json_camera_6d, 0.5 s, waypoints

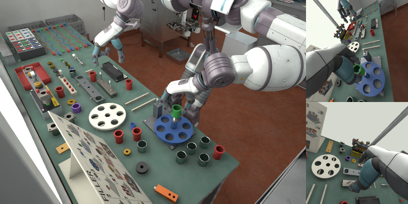R -202 -186 926, -3 74 67, -95 19 -26, 61, tips 21 3 153, 21 113 154, 9 55 92. L 96 25 816, -3 75 66, 93 26 -25, 33, tips 21 -30 153, 34 -84 155, 9 -82 154. Base. Camera 710, 3 -74 -67
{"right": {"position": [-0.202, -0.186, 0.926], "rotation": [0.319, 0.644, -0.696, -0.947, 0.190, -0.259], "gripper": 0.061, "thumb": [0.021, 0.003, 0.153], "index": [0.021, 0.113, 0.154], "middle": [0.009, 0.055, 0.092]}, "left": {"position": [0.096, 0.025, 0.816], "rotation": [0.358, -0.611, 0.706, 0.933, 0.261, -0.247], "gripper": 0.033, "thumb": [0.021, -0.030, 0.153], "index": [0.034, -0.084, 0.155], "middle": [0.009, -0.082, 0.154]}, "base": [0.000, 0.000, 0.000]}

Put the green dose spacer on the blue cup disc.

{"right": {"position": [-0.202, -0.186, 0.926], "rotation": [0.319, 0.644, -0.696, -0.947, 0.190, -0.259], "gripper": 0.060, "thumb": [0.022, 0.003, 0.153], "index": [0.022, 0.113, 0.154], "middle": [0.009, 0.054, 0.092]}, "left": {"position": [0.095, 0.047, 0.837], "rotation": [0.361, -0.613, 0.703, 0.932, 0.264, -0.249], "gripper": 0.018, "thumb": [0.022, -0.043, 0.150], "index": [0.033, -0.077, 0.153], "middle": [0.009, -0.077, 0.152]}, "base": [0.000, 0.000, 0.000]}
